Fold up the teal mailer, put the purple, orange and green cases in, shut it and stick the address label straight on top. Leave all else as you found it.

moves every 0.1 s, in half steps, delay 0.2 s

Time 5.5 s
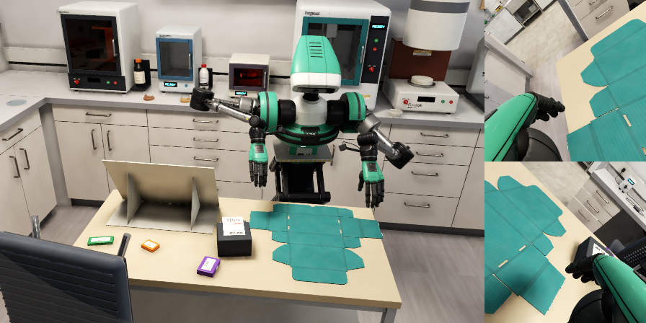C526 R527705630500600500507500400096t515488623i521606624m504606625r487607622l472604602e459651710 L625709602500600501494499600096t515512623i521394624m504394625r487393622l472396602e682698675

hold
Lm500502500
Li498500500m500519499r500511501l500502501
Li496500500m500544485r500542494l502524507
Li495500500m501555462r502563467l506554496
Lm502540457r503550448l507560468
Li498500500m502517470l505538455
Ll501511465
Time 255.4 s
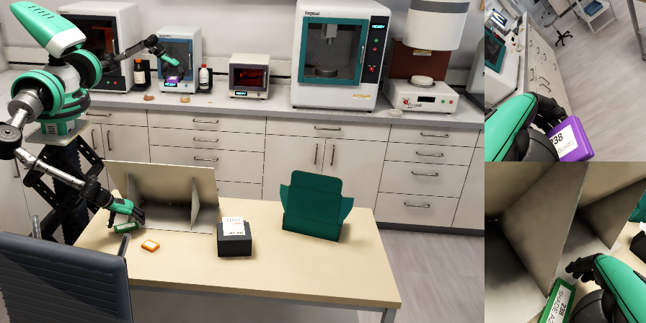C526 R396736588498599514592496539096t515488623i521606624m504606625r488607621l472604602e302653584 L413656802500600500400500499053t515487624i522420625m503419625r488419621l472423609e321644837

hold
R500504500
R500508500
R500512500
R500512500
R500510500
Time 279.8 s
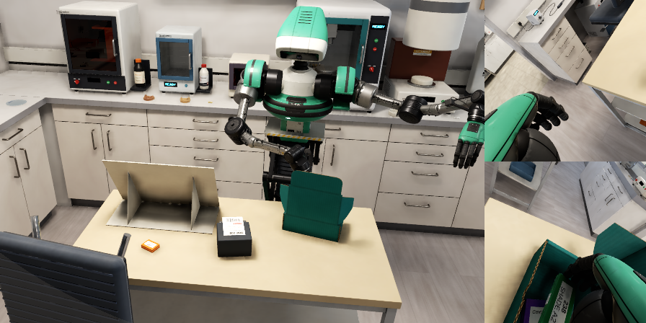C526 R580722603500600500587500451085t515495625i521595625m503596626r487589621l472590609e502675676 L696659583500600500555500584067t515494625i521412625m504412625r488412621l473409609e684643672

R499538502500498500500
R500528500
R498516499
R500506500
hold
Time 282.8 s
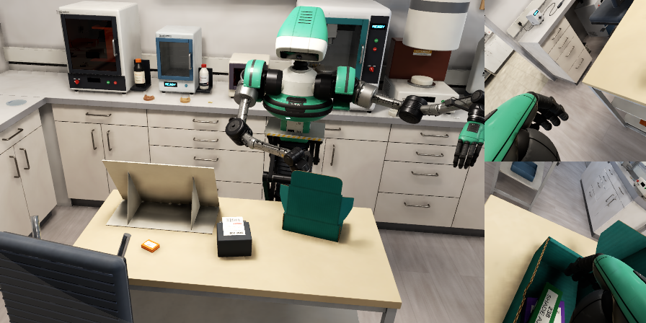C526 R580715604500600499588499452096t514490623i521602625m503603625r487600622l472599605e501674676 L695659583500600500555500584067t515494625i521412625m504412625r488412621l473409609e684643672

R474418572502502501500
R461432584502510501500e429496526
R449444584503518499500
R424458568503522499500
R405472551502522501500
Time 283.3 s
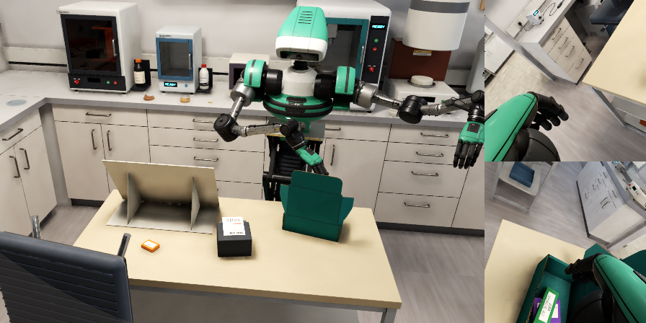C526 R572695621501600499585499447096t515490624i521603625m504604625r487604622l472602603e485672680 L695659583500600500555500584067t515494625i521412625m504412625r488412621l473409609e684643672

R392482535502522501500
R387488530502524501500
R386490527502524501500
R386490527502522501500
R386490527504522501500
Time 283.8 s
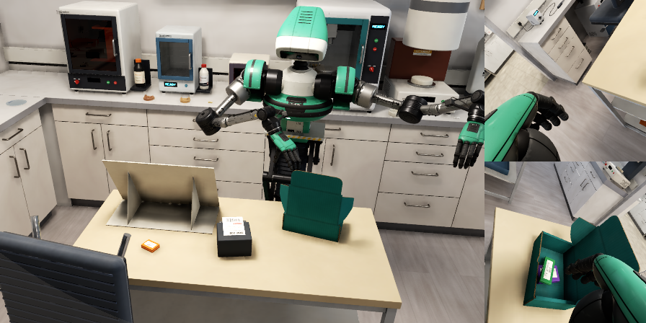C526 R545689631501600499572498430096t515490624i521603625m504604625r487604622l472602603e465671697 L695659583500600500555500584067t515494625i521412625m504412625r488412621l473409609e684643672

R384490526502524501500
R384490526502524501500
R384490526502524501500
R387488525502522501500
R394488523502522501500
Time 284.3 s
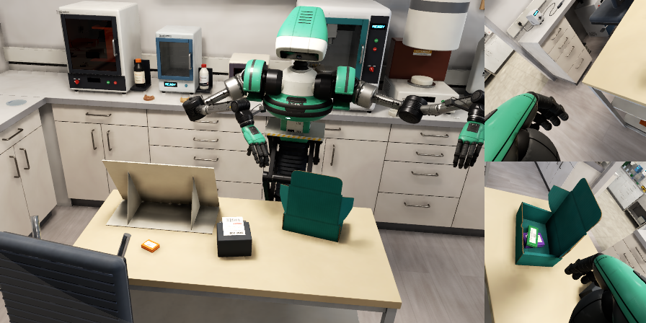C526 R516687638501600499556499417096t515490624i521603625m504604625r487604622l472602603e449661720 L695659583500600500555500584067t515494625i521412625m504412625r488412621l473409609e684643672

R433492516
hold
R498500499
hold
hold
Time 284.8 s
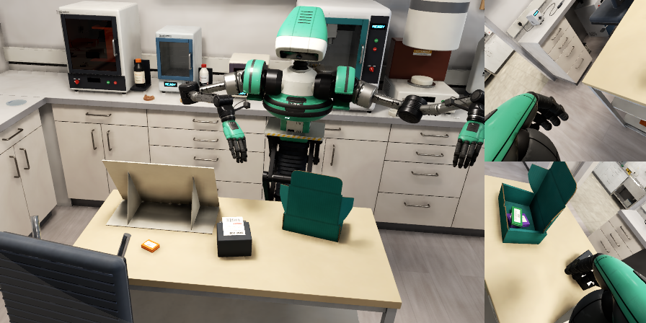C526 R502685642500600500548500412096t515490624i521603625m504604625r487604622l472602603e444651732 L695658583500600500555500584067t515494625i521412625m504412625r488412621l473409609e684643672

hold
B500499497
B502498488
B504495475
B506493461
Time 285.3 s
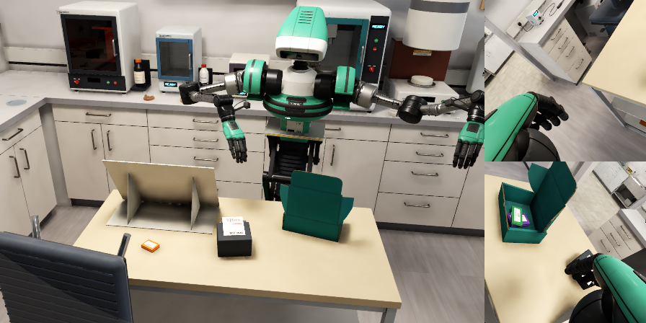C526 R500685642500600500547500412096t515490624i521603625m504604625r487604622l472602603e443651733 L693659582500600500556500583067t515494625i521412625m504412625r488412621l473409609e683643671

B507490449
B508489438
B509486430
B510485424
B510485421
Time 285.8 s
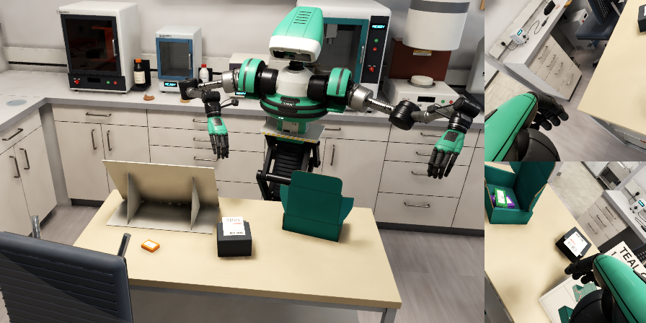C526 R479685654500600500529500404096t515490624i521603625m504604625r487604622l472602603e441651755 L657659558500600500571500571067t515494625i521412625m504412625r488412621l473409609e664643648

B510485420
B510485422
B510486427
B509488434
B508489443
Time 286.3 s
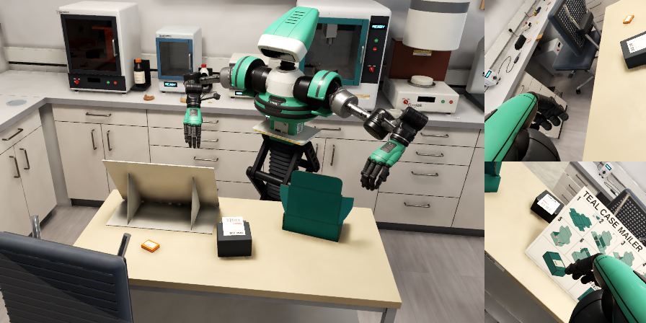C526 R453685679500600500502500400096t515490624i521603625m504604625r487604622l472602603e444651786 L598659538500600500587500549067t515494625i521412625m504412625r488412621l473409609e629643623

B506491454
B505494467
B503497481
B502499490
B502499488
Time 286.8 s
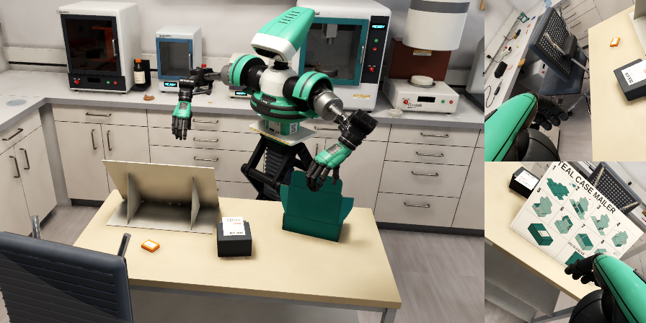C526 R442685696500600500487500401096t515490624i521603625m504604625r487604622l472602603e449651802 L565658535500600500594500535067t515494625i521412625m504412625r488412621l473409609e608643613

B505498477
B508497463
B511497451
B514496440
B516495431
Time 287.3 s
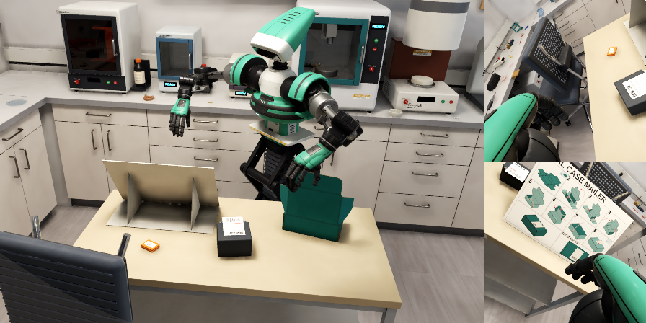C526 R437685705500600500477500403096t515490624i521603625m504604625r487604622l472602603e454651811 L543658533500600500597500526067t515494625i521412625m504412625r488412621l473409609e593643607

B517494425
R499500502 B517494421
B517494420
B517494421
B516494426
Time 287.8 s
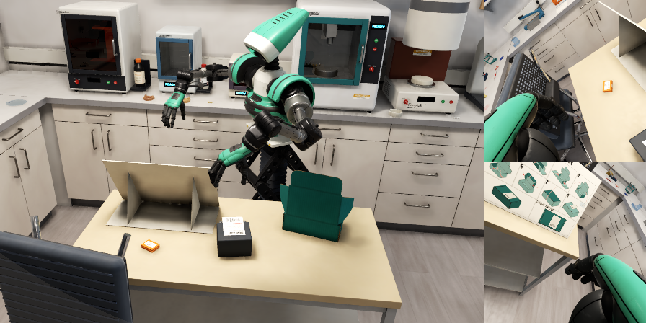C526 R427685733500600500452500412096t515490624i521603625m504604625r487604622l472602603e471651830 L483659538500600500600500499067t515494625i521412625m504412625r488412621l473409609e552643597

B515495433
B513496442
B511497453
B508498466
B504499480
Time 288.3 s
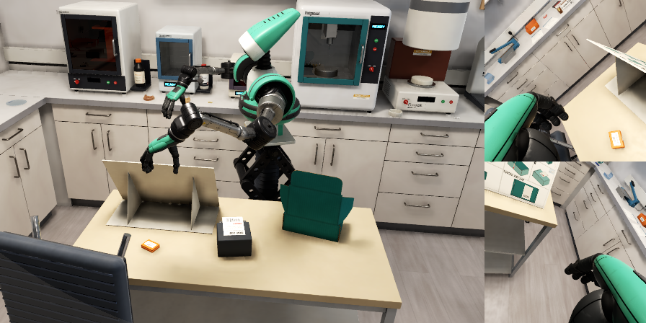C526 R424685758500600500434500425096t515490624i521603625m504604625r487604622l472602603e490651843 L435659556500600500597500477067t515494625i521412625m504412625r488412621l473409609e515643597

hold
hold
hold
hold
hold
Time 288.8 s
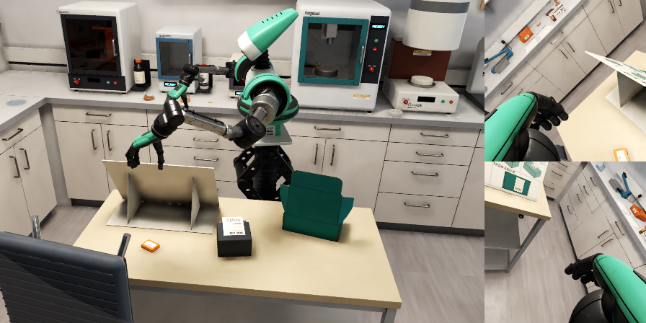C526 R425685761500600500431500428096t515490624i521603625m504604625r487604622l472602603e493651844 L429658559500600500596500473067t515494625i521412625m504412625r488412621l473409609e510643598

hold
R500506500 L500506500e497510501
R502518501e498524499 L500518500e493526502
R500536500e498542499 L500536500e490546503
R498548499e498548499 L497550501e491556501
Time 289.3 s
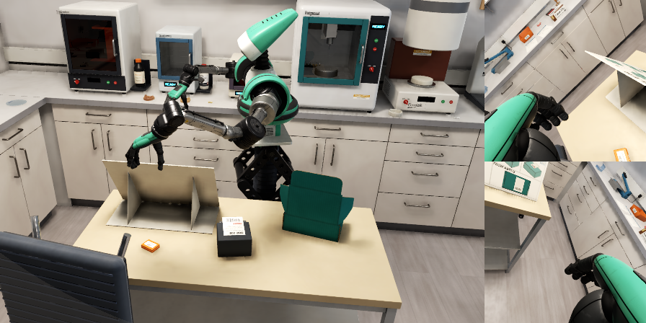C526 R425687761500600500431500427096t515490624i521603625m504604625r487604622l472602603e493653844 L429660559500600500596500474067t515494625i521412625m504412625r488412621l473409609e509645598

R498552499e497544501 L497554501501500498500e496556501
R500550500501500498500e497544503 L500550500e496554499
R502548501e497546503 L503546499e496554499
R500542500e497542503 L500542500e494552498
R500540500e497540503 L500540500e494552498
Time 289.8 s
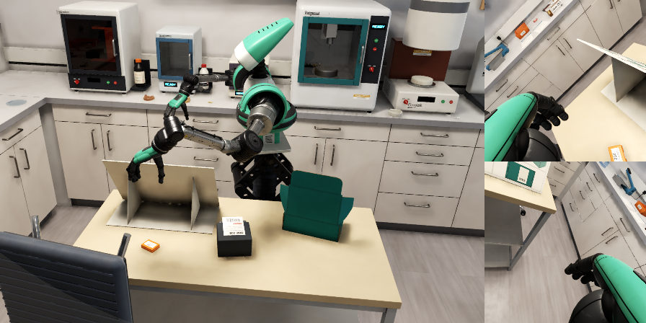C526 R424700761501600500431501427096t515490624i521603625m504604625r487604622l472602603e492665844 L429674559501600500596499474067t515494625i521412625m504412625r488412621l473409609e508660598

R499540502e497540503 L500540500e494552498
R499544502e499540504 L502544501e496554499
R500542500e499536504 L502540501e496550499
R503536499e499530504 L502536501e496546499
R502530501e498526506 L502530501e494544498
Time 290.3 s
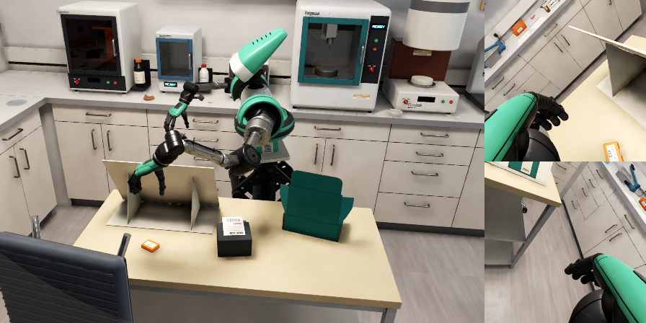C526 R424711761501600500431501427096t515490624i521603625m504604625r487604622l472602603e492675845 L429685559501600500596499474067t515494625i521412625m504412625r488412621l473409609e507673597

R502518501499500502500e496524505 L502518501e491538497
R500504500 L502504501499500502500e492522497
hold
L502494501
hold
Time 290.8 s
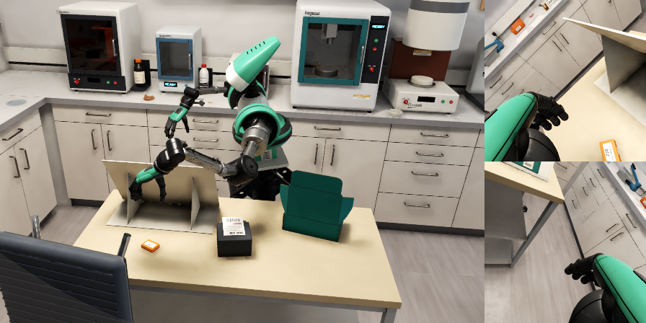C526 R424715761500600500431500427096t515490624i521603625m504604625r487604622l472602603e491679846 L429688559500600500596500474067t515494625i521412625m504412625r488412621l473409609e506681597

hold
L513530494t500505500i500495500m500495500r500494500l500496498
L526556488501502498500t500510500i500490500m500490500r500490500l500492497
L531570486r500491500
L525570490
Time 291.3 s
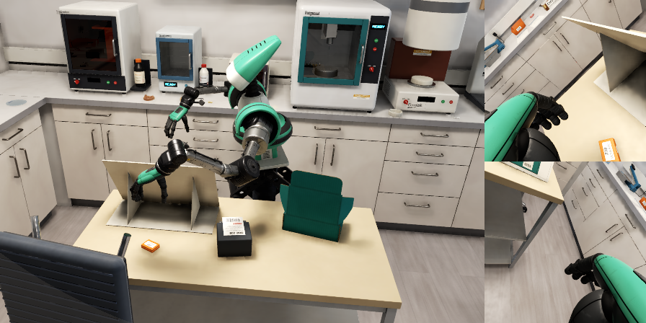C526 R424715762500600500431500427096t515490624i521603625m504604625r487604622l472602603e491679846 L432694558500600500596500473078t515499625i521407626m504407625r488406621l473405607e509683597

L510574495
L497576501498502499500
L486576503
L481572506
L480564508
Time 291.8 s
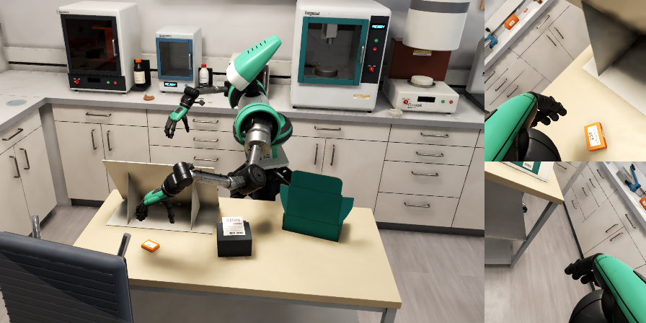C526 R425715761500600500431500427096t515490624i521603625m504604625r487604622l472602603e491679846 L434713557500600500596500472087t515505625i521402625m504402625r488402621l473401605e513693599

L483558507500502500500
L485546505
L488534504
L492518504
L497508501
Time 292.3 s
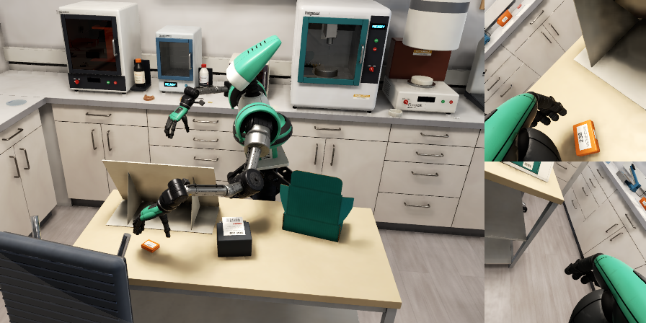C526 R425715761500600500431500427096t515490624i521603625m504604625r487604622l472602603e491679846 L429726558500600500596500471087t515505625i521402625m504402625r488402621l473401605e511698601

hold
hold
L492530512500516500500t500496500i500504500m500505500r500504500l500502501
L485560524500530500500
L486560521501526498500
L495538509t500498500i500502500l500502501
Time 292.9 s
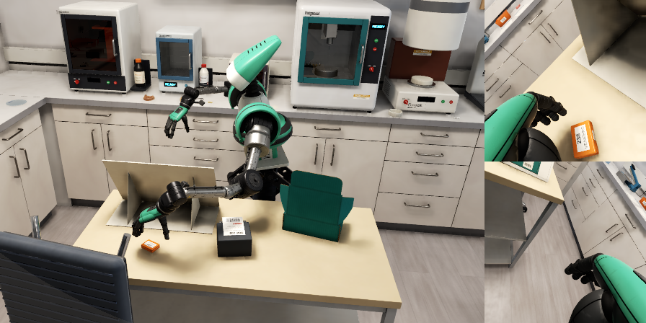C526 R425715761500600500431500427096t515490624i521603625m504604625r487604622l472602603e491679846 L428731560500600500593500464082t516502625i521405626m504404625r488404621l473402606e509699603

L500524500t500491501i500505501m500503500
L502524501t499500500i500501500m500501500
Li500499500m500499500
L500506500
hold
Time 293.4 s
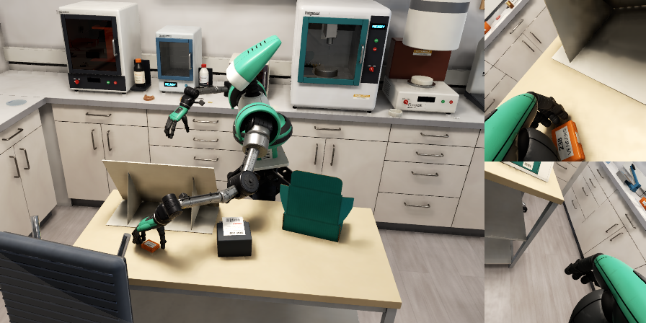C526 R425715761500600500431500427096t515490624i521603625m504604625r487604622l472602603e491679846 L427740562501600500590499457073t515497625i521409626m504408625r488405621l473405607e507701604

hold
Li500501499m500503500r500503500l500502501
Lt500494499i500507499m500509500r500509500l500507502
Lt500491499i500511500m500512500r500513500l500511502
Lt500490499i500514500m500512500r499512500l500511501
Lt500489500i500512500m500511500r499511500l499511500
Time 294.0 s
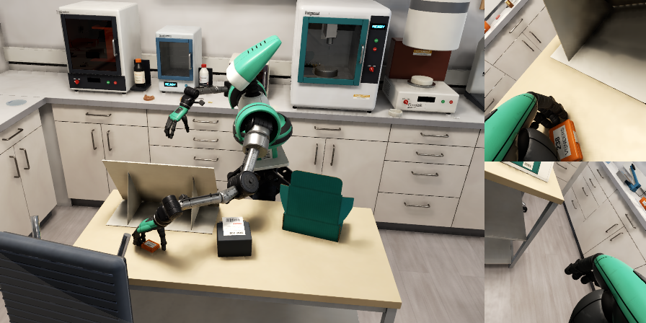C526 R425715761500600500431500427096t515490624i521603625m504604625r487604622l472602603e491679846 L427741562501600500590499457069t515496625i521412625m504412625r488412621l473410609e507701604

Lt500489500i500505500m500505500r500505500l499505500
Lt500499500i500500501m500499500l500505500
Lt500491500i500503500m500501500
Lt500484499i500509499m500504499
Lt501479498i500511498m500506499r500502500
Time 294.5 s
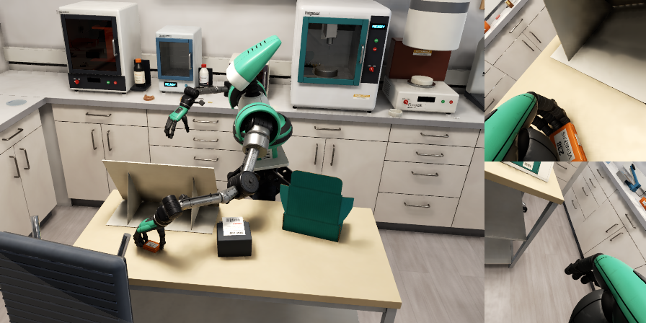C526 R425715761500600500431500427096t515490624i521603625m504604625r487604622l472602603e491679846 L427741562501600500590499457052t515489624i521422626m504421626r487421622l473424609e507701604

hold
Lt500478497i500512498m501508499r500503500l500503500
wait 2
Lm500507498
hold
L500498500
L500488500
L503474499500498500500
L522456493499492502500
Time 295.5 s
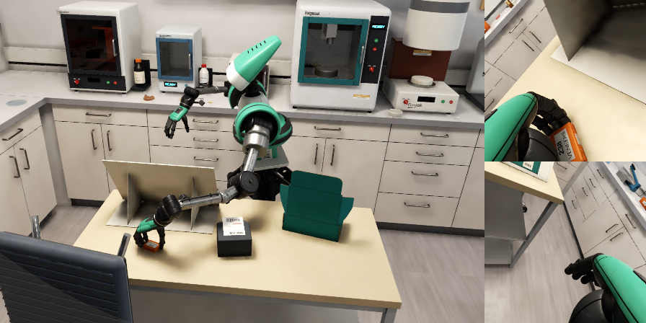C526 R425715761500600500431500427096t515490624i521603625m504604625r487604622l472602603e491679846 L427740562501600500590499457051t515488625i521423625m504422625r487422622l473427609e507701604

L543442488500486500500
L550432484500482500500
L545426486500480500500
L535422491502480501500
L523418495503482499500
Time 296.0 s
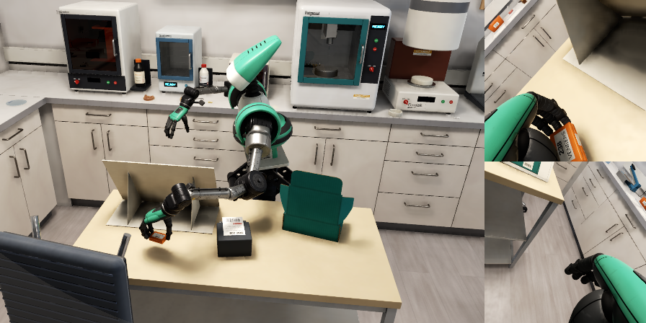C526 R425715761500600500431500427096t515490624i521603625m504604625r487604622l472602603e491679846 L436725559500600499595499468051t515488625i521423625m504422625r487422622l473427609e517699601

L513416500501488498500
L506414502
L502414505
L501412504
L501412504
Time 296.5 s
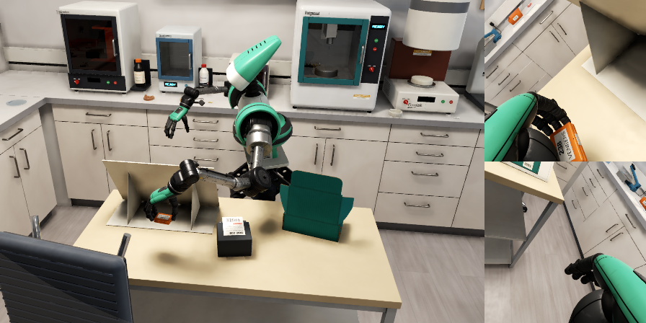C526 R425715761500600500431500427096t515490624i521603625m504604625r487604622l472602603e491679846 L439704559501600500597499477051t515488625i521423625m504422625r487422622l473427609e518692598

L501418504
L501448503
hold
hold
hold
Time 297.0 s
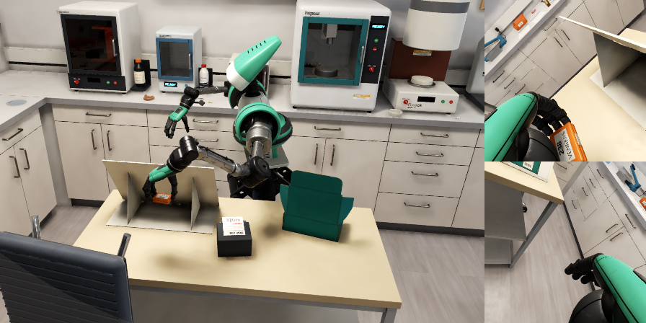C526 R425715762500600500431500427096t515490624i521603625m504604625r487604622l472602603e491679846 L439688560501600500597499477051t515488625i521423625m504422625r487422622l473427609e517681595

R500494500 L500494500
R502482501e503492499 L502480501499500502500e502486501
R502464501e503480497 L504464501e499470502
R502450501499500502500e504472495 L504448501e499456504
R502446501e500474494 L502446501e495450502
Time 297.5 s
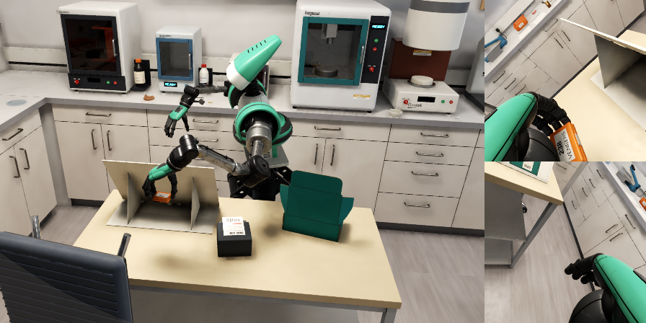C526 R425711761500600500431500427096t515490624i521603625m504604625r487604622l472602603e491678846 L439684560500600500597500477051t515488625i521423625m504422625r487422622l473427609e517678595

R502456501e500476494 L500454500e495456502
R500460500e500474494 L498462499e497462503
R498466499e502474494 L498468499e499464504
R498462499e500470494 L500462500e499460504
R502462501e502470494 L500460500e496460505
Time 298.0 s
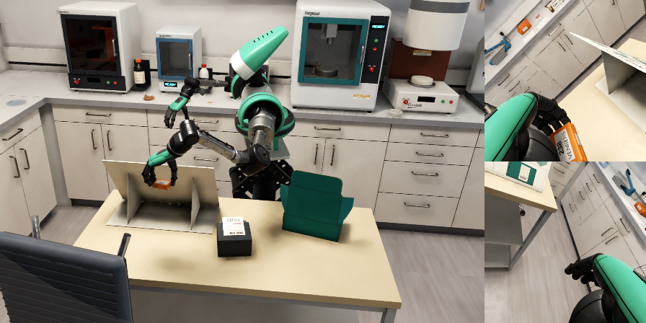C526 R425699761499600499431499427096t515490624i521603625m504604625r487604622l472602603e492671844 L439672560500600500597500477051t515488625i521423625m504422625r487422622l473427609e516667596

R502462501e502468494 L500460500e496460505
R500464500e502468494 L497464501e496460505
R498468499501500498500e502468494 L497470501e498464506
Re504476495 L498482499e498476506
R500496500 L500496500e499492502
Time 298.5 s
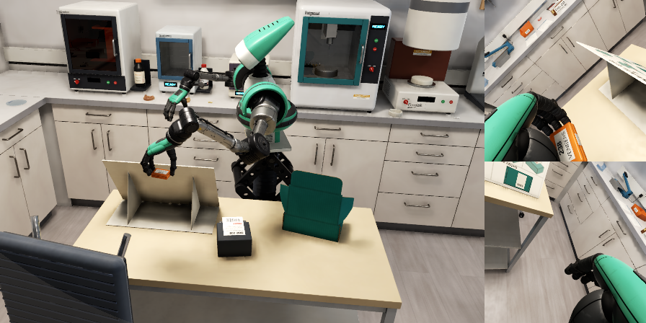C526 R425690761500600500431500427096t515490624i521603625m504604625r487604622l472602603e492663843 L439663560500600500597500477051t515488625i521423625m504422625r487422622l473427609e515657597

Le498502499
hold
L498494499500500500500
hold
B498497505
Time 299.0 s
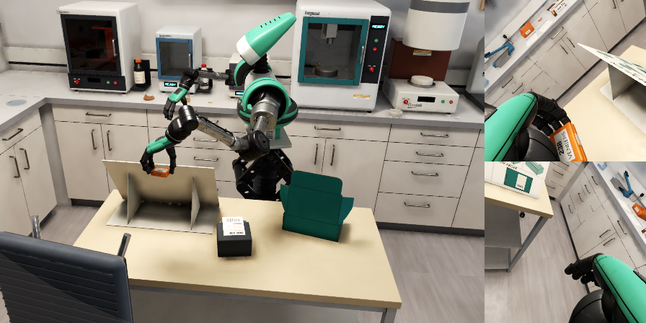C526 R425690761500600500431500427096t515490624i521603625m504604625r487604622l472602603e493662843 L439663560500600500597499477051t515488625i521423625m504422625r487422622l473427609e515656598

B493489519
B487479537
Lt499478496i499512498m500506499r501503499 B482470553
B480465561
B480464562
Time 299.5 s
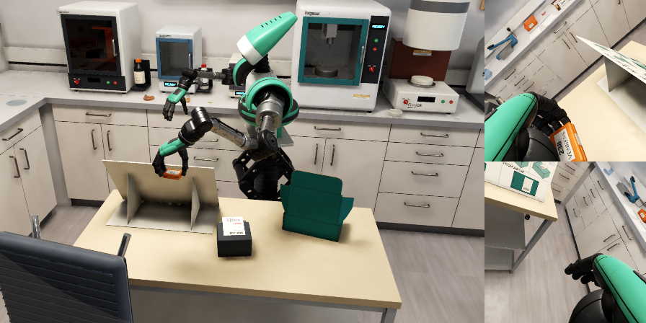C526 R425690759500600500438501421096t515490624i521603625m504604625r487604622l472602603e485662847 L458663559501600500599499486051t515488625i521423625m504422625r487422622l473427609e530656605

B482468555
B486476543
B492487525
B497497511
B497505509
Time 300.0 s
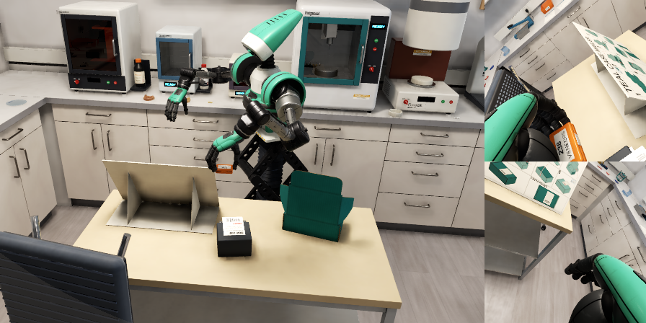C526 R427690757500600499453500412096t515490624i521603625m504604625r487604622l472602603e471662852 L493661566500600499600500503051t515488624i521423625m504422626r488421621l473427609e556656621

B495511516
B493516525
B491521534
B488526542
B486530549
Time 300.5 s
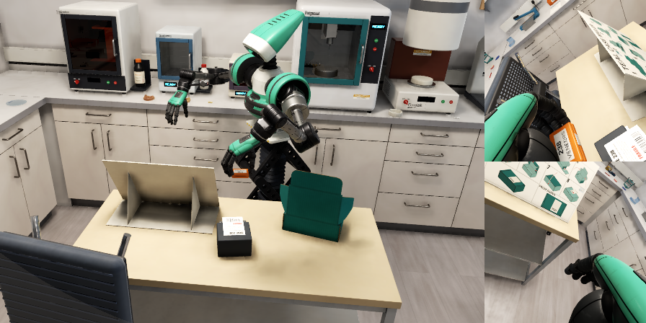C526 R431690744500600500459500409096t515490624i521603625m504604625r487604622l472602603e468662843 L510662558501600500599499510051t515488624i521423625m504422626r488421621l473427609e570656618

L503502497 B485534556
B483538562
B481541567
B479543571
B478545574
